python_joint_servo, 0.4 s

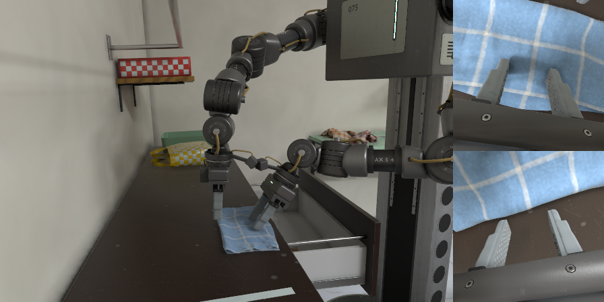R joints 76 -9 -119 42 -61 5 -10, 600 -40 851, 6 -2 -100, 39 92 0, 48. L joints 17 6 -55 90 12 -65 28, 511 -1 817, 56 -19 -81, -31 -95 0, 47. Torso joints 860. Base. Camera 896 662 1162, -41 -89 -20, -90 43 -4
right.servo_j([1.322, -0.157, -2.076, 0.735, -1.058, 0.095, -0.171])
right.gripper.move(0.048)
left.servo_j([0.291, 0.107, -0.962, 1.563, 0.211, -1.133, 0.480])
left.gripper.move(0.047)
torso.move(0.860)
base.move(0.000, 0.000, 0.000)

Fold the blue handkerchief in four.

right.servo_j([1.307, -0.188, -2.109, 0.705, -1.032, 0.116, -0.242])
left.servo_j([0.289, 0.106, -0.959, 1.559, 0.207, -1.133, 0.480])
